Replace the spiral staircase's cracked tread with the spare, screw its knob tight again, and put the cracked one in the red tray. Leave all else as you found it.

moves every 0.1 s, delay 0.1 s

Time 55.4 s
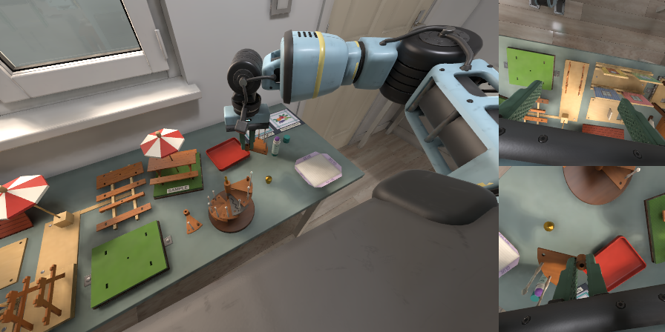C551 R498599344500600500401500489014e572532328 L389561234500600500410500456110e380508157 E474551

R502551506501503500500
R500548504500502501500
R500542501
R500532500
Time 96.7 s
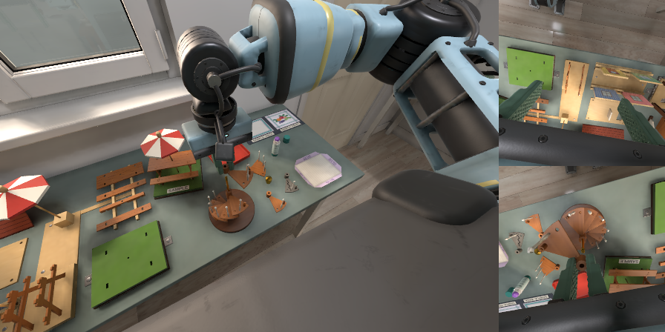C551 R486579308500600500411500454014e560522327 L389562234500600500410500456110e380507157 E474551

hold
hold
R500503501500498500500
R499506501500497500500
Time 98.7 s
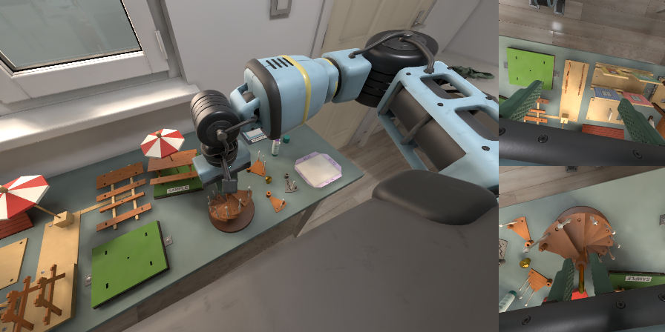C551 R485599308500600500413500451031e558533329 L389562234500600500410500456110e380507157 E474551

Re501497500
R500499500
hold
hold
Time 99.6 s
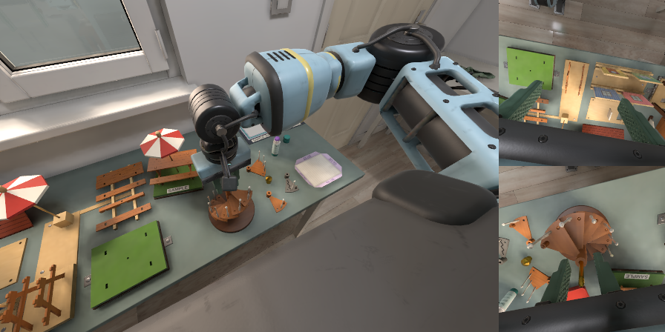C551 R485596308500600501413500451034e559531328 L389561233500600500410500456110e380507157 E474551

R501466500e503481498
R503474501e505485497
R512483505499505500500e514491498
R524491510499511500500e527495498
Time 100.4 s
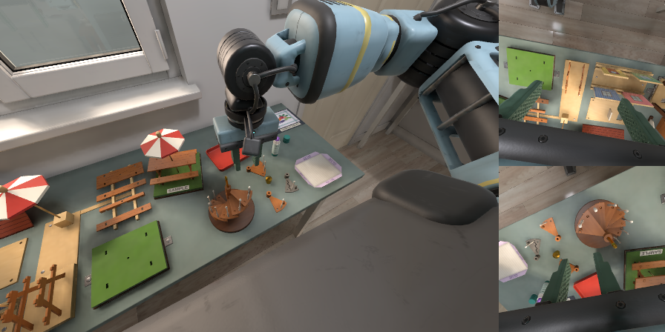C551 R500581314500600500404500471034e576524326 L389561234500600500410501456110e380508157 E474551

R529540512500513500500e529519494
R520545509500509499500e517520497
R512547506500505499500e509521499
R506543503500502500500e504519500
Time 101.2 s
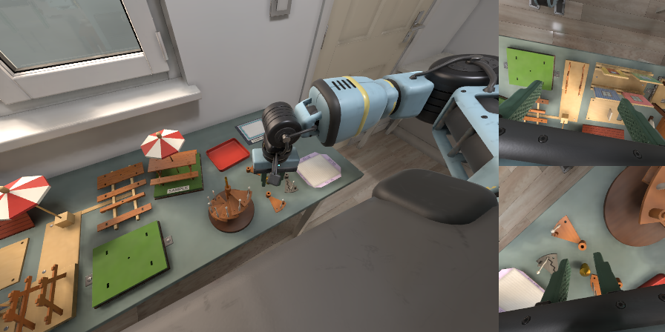C551 R515613321500600500400500493034e590540324 L389562234500600500410501456110e380508157 E474551

hold
R500499500500501500500
hold
hold
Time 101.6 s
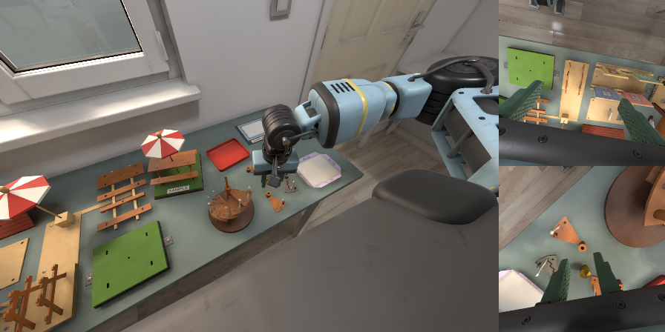C551 R515614321500600500400500493034e590541324 L389562234500600500410500456110e380508157 E474551

R500504500
R499510500500499500493
R499519500
R499525500
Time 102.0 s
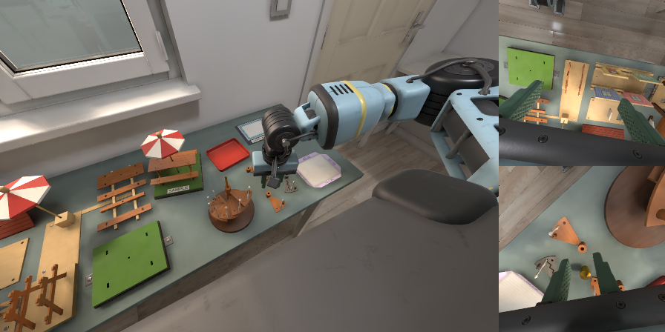C551 R515616321500600500400500493027e590542324 L389562234500600500410500456110e380508157 E474551

R500527500
R500525500
R500518500
R500512500
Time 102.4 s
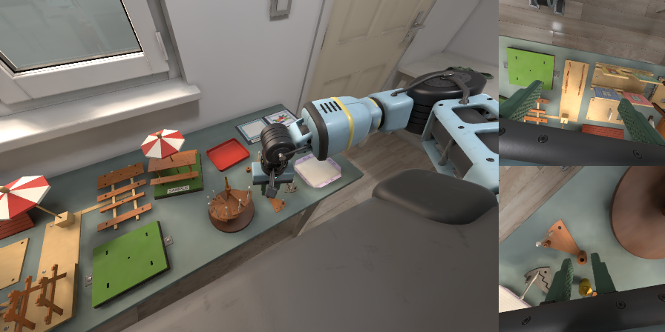C551 R515627320500600500400500493027e588547325 L389562234500600500410500456110e380508157 E474551

hold
R500501500
Re499498501
R500500500500500500482
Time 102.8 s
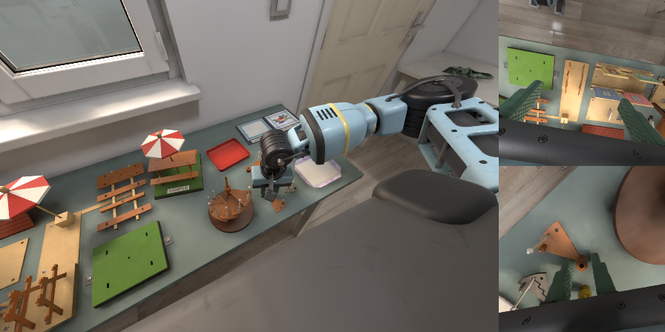C551 R515630321500600500400500493027e588549325 L389562234500600500410500456110e380508157 E474551

R500500500
hold
hold
hold
R500500500500500500494
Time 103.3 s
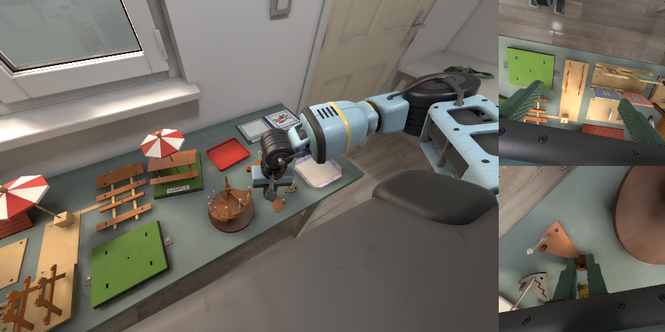C551 R515629320500600500400500493014e588548325 L389562234500600500410500456110e380507157 E474551

hold
R500500500500500500504
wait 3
R500494500
R500485500
R500471500
R499460499
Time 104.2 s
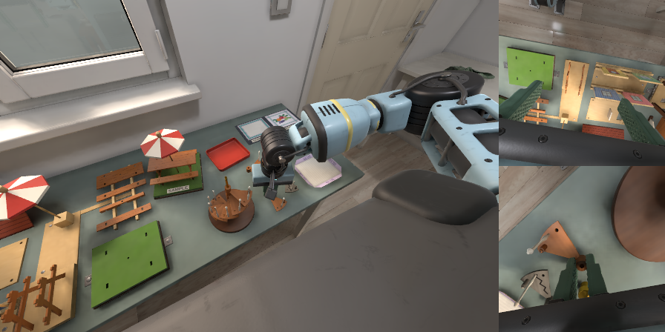C551 R515626320500600500400500493014e588547324 L389562234500600500410500456110e380507157 E474551

R498454498500498500500e503476499
R496451498500496499500e499474500
R493450497500493499500e496475500
R489451495500490500500e492476500
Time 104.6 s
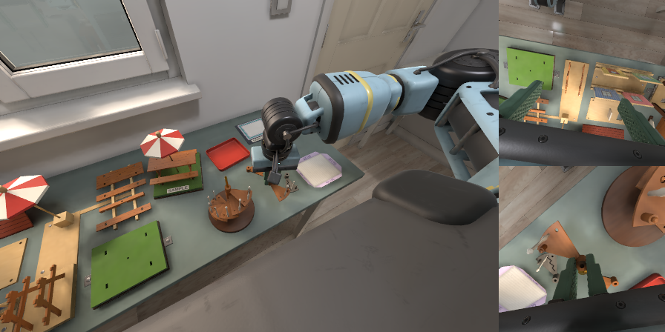C551 R514606320500600500401500490014e590537324 L389561233500600500410500456110e380507157 E474551

R482453492500484500500 Le500500500
R475456490500478500500
R467466486499471499500e466482506
R461474484500466500500e458482505
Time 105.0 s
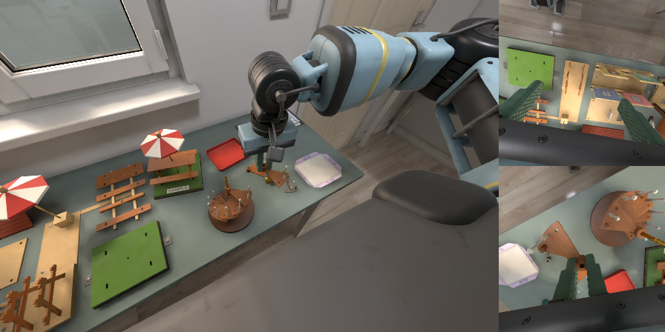C551 R507586317500600500406500467014e583528325 L389562233501600500410500456110e380507157 E474551

R460488482500464500500e457492505
R462496484500466500500e459499504
R472499488500475500500e469501502
R483501493500484500500e481499500
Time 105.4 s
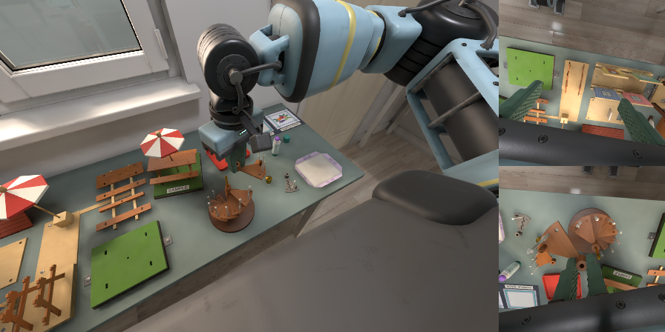C551 R490579310500600500434500425014e565523327 L389561234500600500410500456110e380507157 E474551

R492501497e491500500
R497499499500498501500
hold
hold
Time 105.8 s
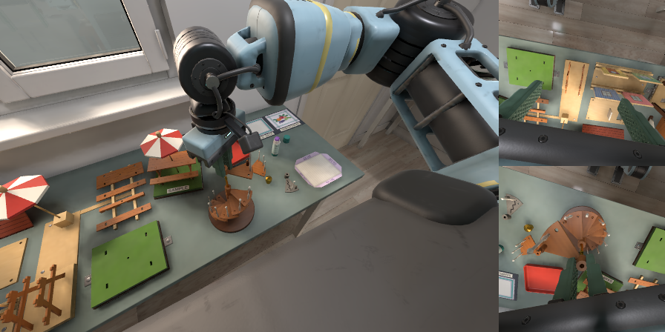C551 R485579308500600500446500416014e560523327 L389561234500600500410500456110e380507157 E474551

R500504500500498500500
R500507501500497500500
R500509501500497499500
R500510501500498500500
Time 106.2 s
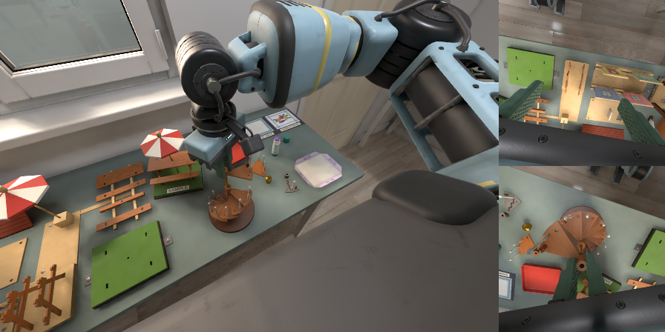C551 R485580308500600500448500414014e560524327 L389561234500600500410500456110e380507157 E474551

R500513500500499500500
R501515500
R500519500
R500522500
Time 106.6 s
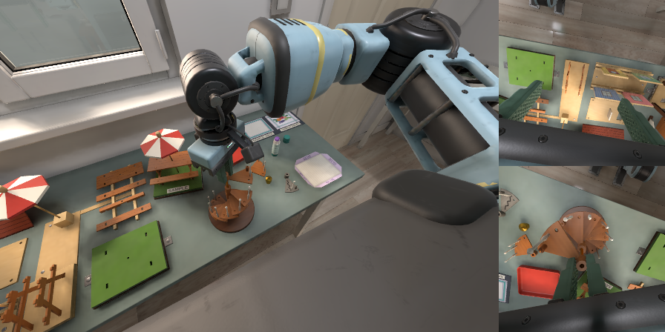C551 R486586308500600500450500413014e559527328 L389561234500600500410500456110e380507157 E474551

R500517500
R500510500
R500507500
R500506500
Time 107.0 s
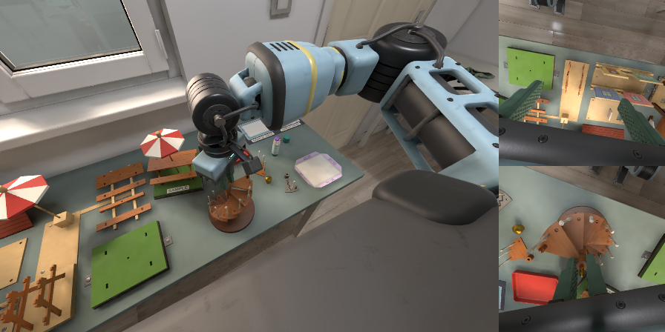C551 R486593308500600500450500413014e559531328 L389561234500600500410500456110e380507157 E474551

hold
R500501500500500500520
hold
hold
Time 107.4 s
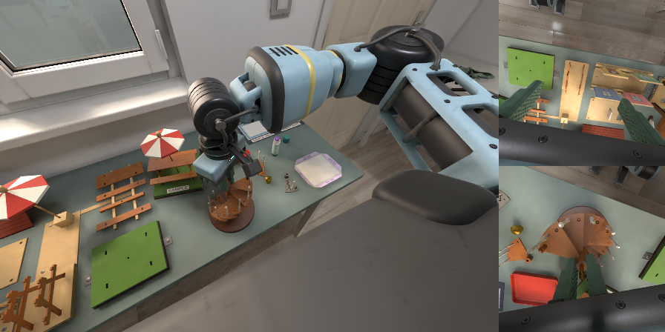C551 R486594308500600500450500413020e559532328 L389561234500600500410500456110e380507157 E474551

hold
hold
hold
R500493500
R500485500
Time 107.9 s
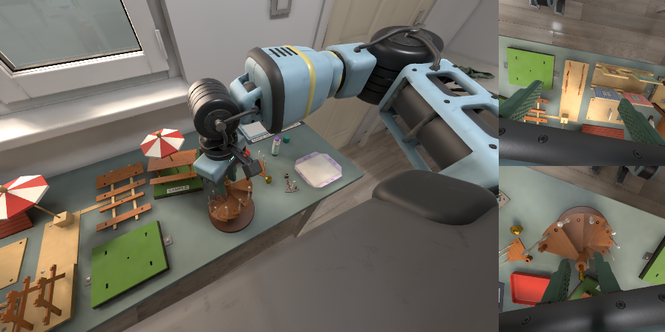C551 R486594308500600500450500413034e559532328 L389561234500600500410500456110e380507157 E474551

R500474500e502484498
R500468500e501480497
R500471500e501485497
R500479502500501500500e502490498
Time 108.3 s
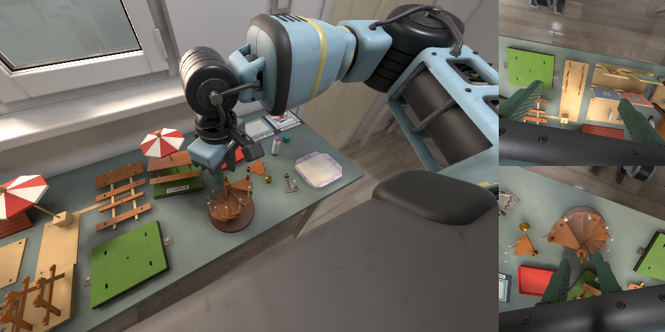C551 R485582308500600500450500413034e560526327 L389561233500600500410500456110e380507157 E474551

R503491508500506500500e505495499
R506497517500513500500e511499500
R511500531500522500500e517501500
R515502542500530500500e521503500
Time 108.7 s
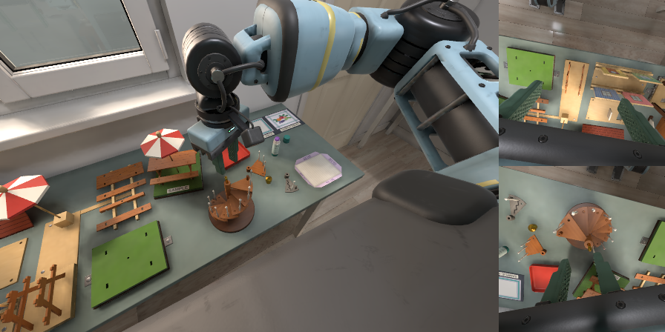C551 R487579313500600500438500421034e562524327 L389561234500600500410500456110e380507157 E474551

R517506547500534500500e520505500
R517513549500535500500e517508501
R515524545500533500500e512513501
R513532538500528500500e510515501
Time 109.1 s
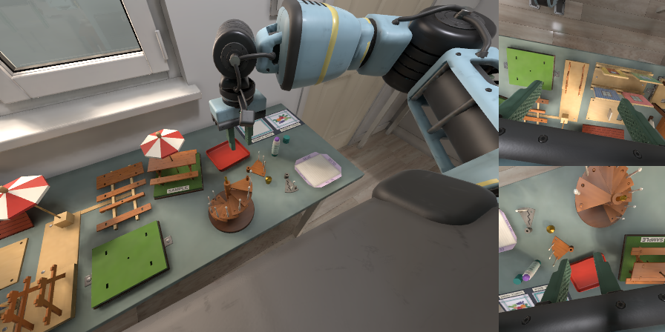C551 R494583333500600500408500461034e570526327 L389562234500600500410501456110e380507157 E474551

R510539530501521500500e504517502
R507544521501515500500
R505547512500509500500
R502539508501505501500
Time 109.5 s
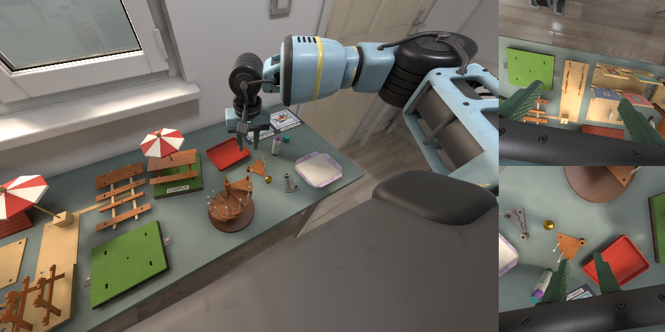C551 R499601345501600500401501490034e572534328 L389561233500600500410500456110e380507157 E474551

R501531503
R500520501500501500500
R500509500
hold
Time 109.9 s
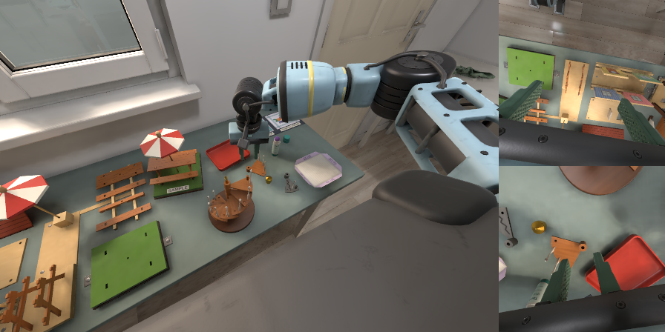C551 R499612346500600500400500493034e572540328 L389561233500600500410500456110e380507157 E474551

hold
R499504500
R499510501500500500493
R499519501
R500525500
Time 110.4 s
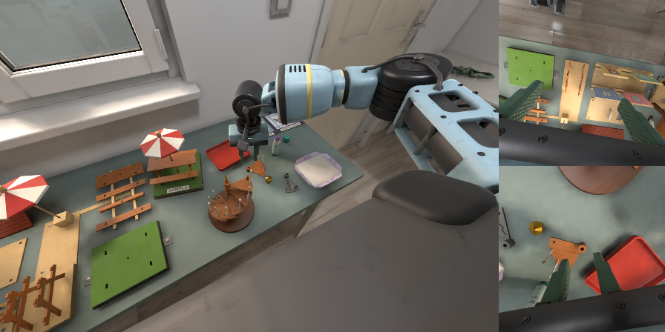C551 R499615346500600500400500493031e571542328 L389561233500600500410500456110e380507157 E474551

R500528500e496510500
R500525501
R500519500
R500512500
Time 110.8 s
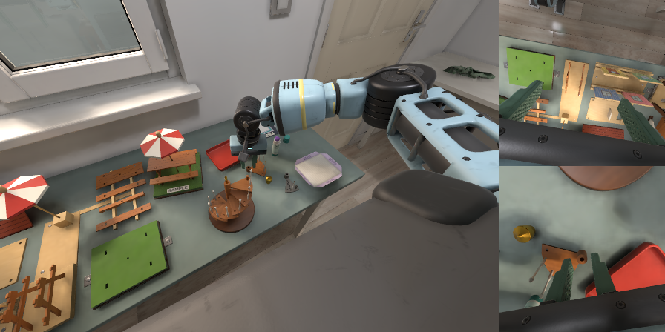C551 R499626347500600500400500493027e569546328 L389561233500600500410500456110e380507157 E474551

R500505500
hold
hold
R500500500500500500482
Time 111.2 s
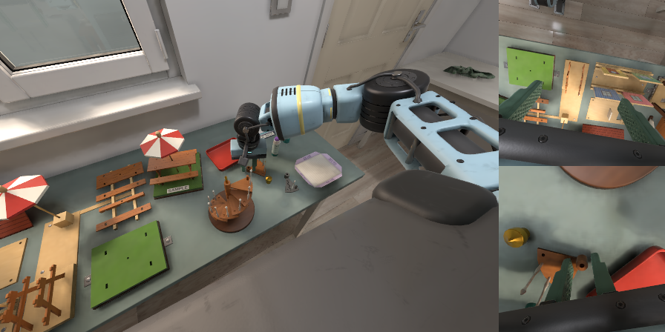C551 R499629347500600500400500493027e569548328 L389561233500600500410500456110e380507157 E474551

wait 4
R500500500500500500494
hold
R500500500500500500504
hold
hold
hold
R500494500
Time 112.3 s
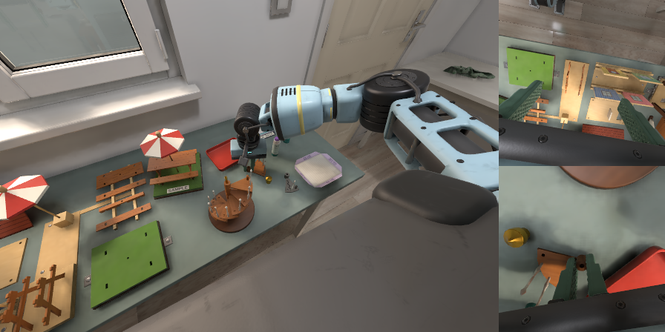C551 R499629347500600500400500493014e569548328 L389561233500600500410500456110e380507157 E474551

R500486500
R500473500
R500463499
R499456497500499500500
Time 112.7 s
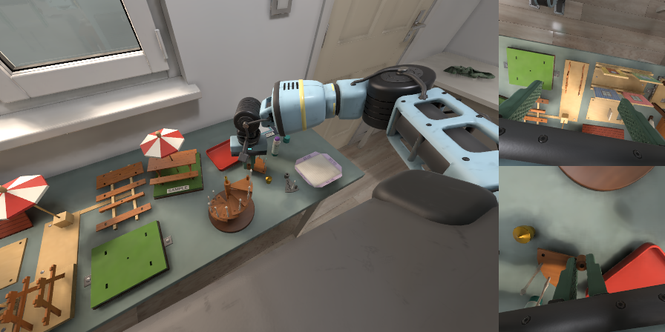C551 R499623346500600500400500493014e570545328 L389561233500600500410500456110e380507157 E474551

R499452496500497500500
R498452492500496500500e504474498
R497453489500495500500
R495455485500492499500
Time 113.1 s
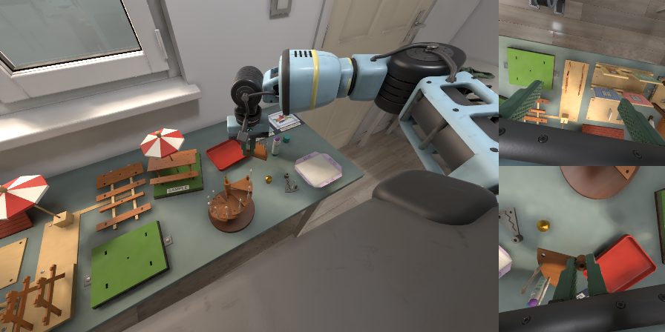C551 R498603345500600501401500490014e572536328 L389562234500600500410500456110e380507157 E474551

R493458479499490499500
R490460471499486500500
R488466464500482500500
R485475457500478500500
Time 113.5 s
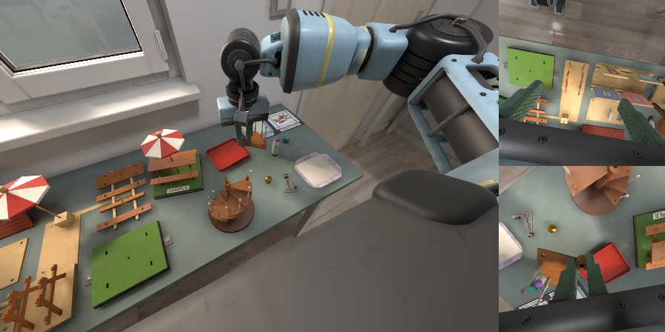C551 R495584336500600500403500474014e571528327 L389562234500600500410500456110e380508157 E474551

R483485453500476500500e483488499
R485493454500477499500e481490499
R487498461499481499500e480494499
R491501472499486500500
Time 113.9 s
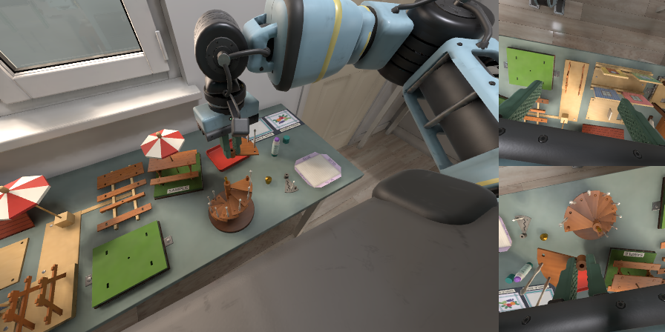C551 R489577316500600501417501444014e565522327 L389562234500600500410500456110e380507157 E474551

R494501483500492501500
R497505493500496500500
R499509498499499500500
R500507500
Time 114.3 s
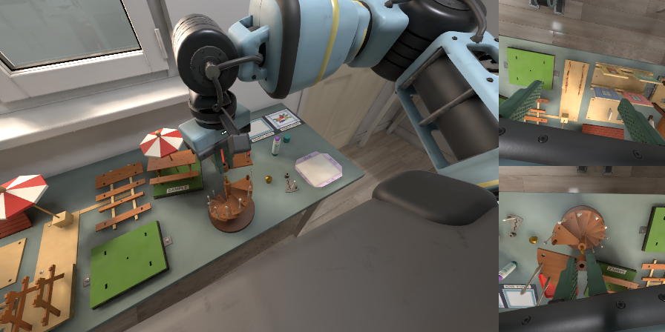C551 R486576308500600501427501432014e560521326 L389561233500600500410500456110e380507157 E474551

hold
hold
hold
R500504501501498500500
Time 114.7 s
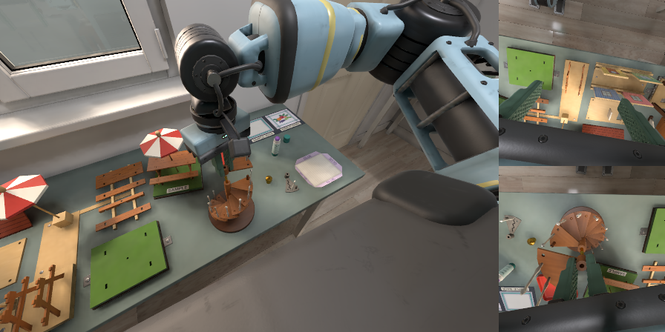C551 R486578307500600500426500432014e560522327 L389561233500600500410500456110e380507157 E474551

R500507501501495500500
R500509500500496500500
R500511500500498500500
R500514500
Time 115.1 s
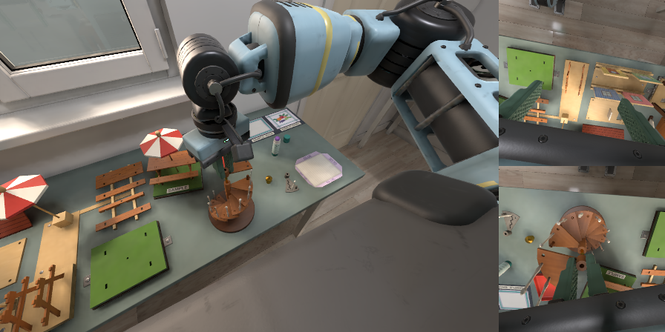C551 R486581308500600500430500429014e560523327 L389561233500600500410500456110e380507157 E474551

R499514500
R499512500
R500510500
R500508500
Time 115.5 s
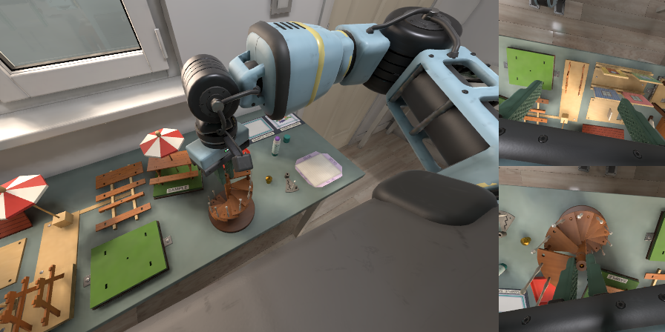C551 R486587308500600501430500428014e560527327 L389561233500600500410500456110e380507157 E474551

R500506500
R500503500
R500501500500500500520
hold
